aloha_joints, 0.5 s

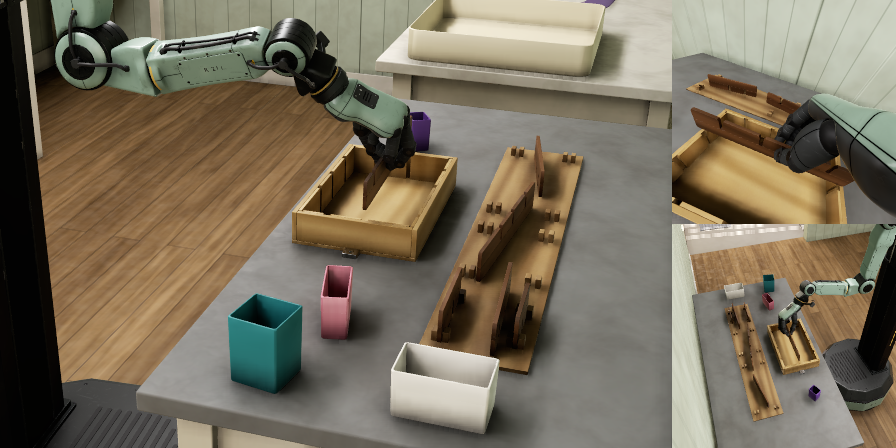R joints 5 0 104 19 -64 5, 596 61 109, 7 37 -92, 100 -9 4, 1, tips 19 46 148, 30 67 149, 8 66 149, -14 52 67. Torso joints 761. Base. Camera 844 -1554 748, -18 89 -42, 98 21 2
[0.083, -0.001, 1.816, 0.339, -1.113, 0.092, 0.01, 0.019, 0.046, 0.148, 0.030, 0.067, 0.149, 0.008, 0.066, 0.149, -0.014, 0.052, 0.067, 0.761, 0.000, 0.000, 0.000]

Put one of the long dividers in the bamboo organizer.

[0.093, -0.016, 1.785, 0.368, -1.052, 0.064, 0.00, 0.021, 0.061, 0.143, 0.029, 0.059, 0.147, 0.008, 0.058, 0.145, -0.014, 0.052, 0.067, 0.761, 0.000, 0.000, 0.000]
